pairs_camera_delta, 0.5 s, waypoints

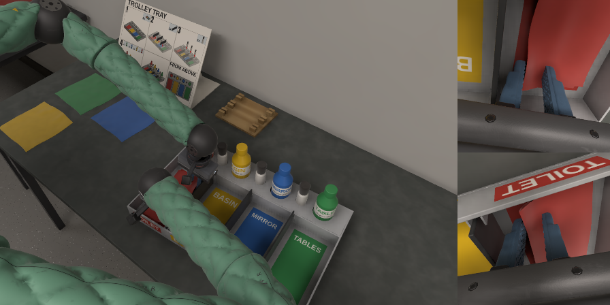R -180 176 1041, -5 47 88, -83 -51 23, 22. L -103 91 1120, -15 59 80, -83 -51 22, 23. Base. Camera 922, 0 -67 -75

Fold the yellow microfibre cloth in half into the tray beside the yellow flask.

R: position x=-6 y=-81 z=-85 rotation rx=-5.3 ry=+6.2 rz=-5.6 | L: position x=-6 y=-82 z=-85 rotation rx=-5.2 ry=+6.3 rz=-5.6 | base forward=+0 left=+0 turn_left=+0.0
